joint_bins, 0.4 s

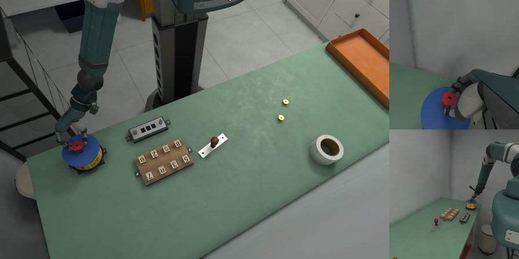R joints 63 68 81 -15 43, 413 -605 118, 49 -5 -87, -10 -100 0, 27, tips 13 24 124, 25 68 126, 6 65 124. Torso joints 800. Camera 857 -433 890, -39 26 -88, 42 90 8

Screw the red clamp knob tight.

128 128 129 127 128 123 126 111 129 129 142 129 128 141 129 128
